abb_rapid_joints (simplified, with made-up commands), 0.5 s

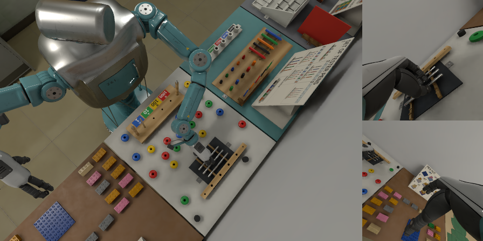R joints 30 114 25 105 113 -88 24, 394 -408 1217, 0 0 -100, 100 0 0, 96, tips 15 -12 123, 21 106 124, 4 106 125. L joints 96 11 -104 77 28 -67 94, 691 43 853, 33 4 -94, -94 -10 -33, 13, tips 15 -33 124, 21 -60 125, 4 -61 125. Torso joints 220. Base. Camera 709 -135 1882, -22 21 -95, 68 73 1
T_ROB_R: MoveAbsJ [29.5,113.8,25.2,105.0,112.7,-88.1,23.8], v10, fine, tool0;
T_ROB_R: g_MoveTo 96.0;
T_ROB_R: Set_thumb [15.0,-12.0,123.1];
T_ROB_R: Set_index [21.2,105.6,124.3];
T_ROB_R: Set_middle [4.0,106.3,125.3];
T_ROB_L: MoveAbsJ [96.4,11.4,-104.3,76.6,28.3,-66.9,94.3], v10, fine, tool0;
T_ROB_L: g_MoveTo 12.9;
T_ROB_L: Set_thumb [15.3,-32.6,124.4];
T_ROB_L: Set_index [20.9,-60.2,125.4];
T_ROB_L: Set_middle [4.0,-60.7,125.2];
Set_torso [219.5];
Set_base [0.0,0.0,0.0];

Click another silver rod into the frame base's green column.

T_ROB_L: MoveAbsJ [95.2,10.8,-104.4,74.8,27.3,-65.6,94.4], v20, fine, tool0;
T_ROB_L: g_MoveTo 10.9;
T_ROB_L: Set_thumb [15.4,-35.2,124.4];
T_ROB_L: Set_index [20.9,-57.7,125.4];
T_ROB_L: Set_middle [4.0,-58.1,125.1];
Set_base [0.0,0.1,0.0];
